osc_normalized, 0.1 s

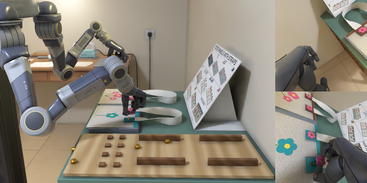R 491 -109 47, 0 0 -100, 50 87 0, 14, tips 17 26 106, 17 67 108, 6 44 68, -10 41 60, -21 40 55. L 374 439 127, 0 0 -100, -100 0 0, 30, tips 16 -16 107, 16 -78 108, 6 -44 74, -10 -40 66, -21 -39 60. Base. Camera 571 -1152 473, -5 95 -30, 100 5 -1

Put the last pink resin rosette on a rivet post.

[-0.019, -0.004, -0.011, 0.000, 0.000, 0.000, 0.76, 0.000, 0.000, 0.000, 0.000, 0.000, 0.000, 0.000, 0.000, 0.000, 0.000, 0.000, 0.000, 0.000, 0.000, 0.000, 0.000, 0.000, 0.000, 0.000, 0.000, 0.000, 0.37, 0.000, 0.000, 0.000, 0.000, 0.000, 0.000, 0.000, 0.000, 0.000, 0.000, 0.000, 0.000, 0.000, 0.000, 0.000, 0.000, 0.000, 0.000]
